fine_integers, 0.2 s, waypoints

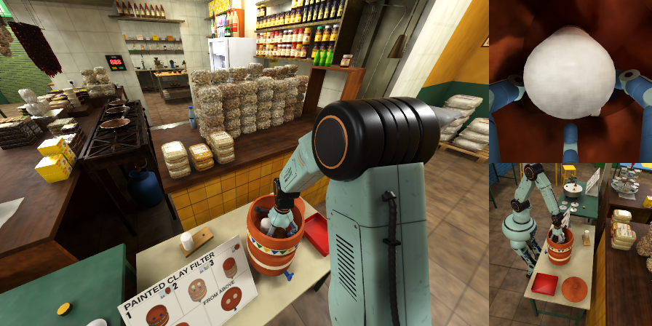R 364 -102 258, 0 0 -100, 42 -91 0, 83, tips 0 -50 147, 43 25 147, -42 24 146. Base. Camera 52 177 889, 76 -31 -58, -38 -92 0
36382,-10153,25758,-30662,-6765,63,8262,0,-4960,14661,4284,2456,14675,-4239,2447,14632,0,0,0

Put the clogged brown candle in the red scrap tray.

36380,-10157,24702,-30706,-6796,25,8249,0,-4981,14662,4314,2435,14664,-4274,2463,14634,17,-11,-2
